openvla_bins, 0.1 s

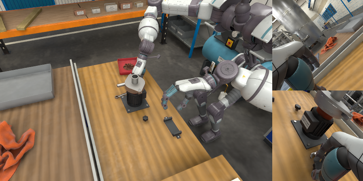R 17 -57 1232, -3 72 69, -55 56 -61, 20, tips 22 38 153, 30 79 155, 5 79 155. L 162 66 771, -41 80 44, 88 23 41, 60, tips 22 -18 153, 30 -98 155, 6 -98 154. Base. Camera 1528, 2 -73 -68

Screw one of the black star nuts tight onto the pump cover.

128 121 121 128 128 128 11 128 128 128 128 127 128 129 127 128 128 128 128 128 128 128 129 128 128 128 128 128 128 128 128 128 128 128 128
